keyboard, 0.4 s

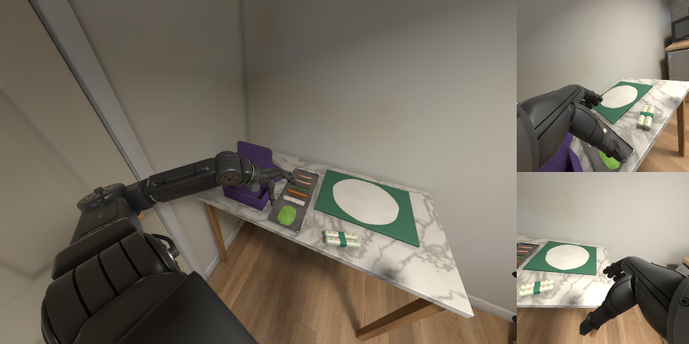R 478 374 96, -30 87 38, 76 -2 65, 81, tips 13 -10 103, 18 89 104, 3 90 105, -11 90 102, -24 88 86. L 78 394 377, 46 88 -11, -71 29 -64, 81, tips 13 10 103, 18 -89 104, 3 -90 105, -11 -90 102, -24 -88 86. Base. Head 40 39. Camera 673, 0 64 77, 100 0 0

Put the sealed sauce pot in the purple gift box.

R> a1 L> a1 B 3 -2 0.9
